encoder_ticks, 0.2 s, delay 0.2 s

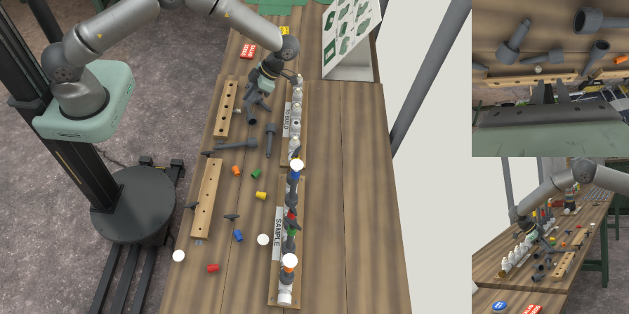R joints -25 61 -23 68 11 88 -7, 563 96 85, -52 -21 -82, 22 -97 11, 24. Torso joints 536. Camera 700 -746 959, -13 57 -81, 99 15 -5
1765,2738,1788,2821,2176,3052,1965,24,536

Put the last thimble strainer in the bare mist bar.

1755,2768,1784,2845,2243,3059,2106,24,536
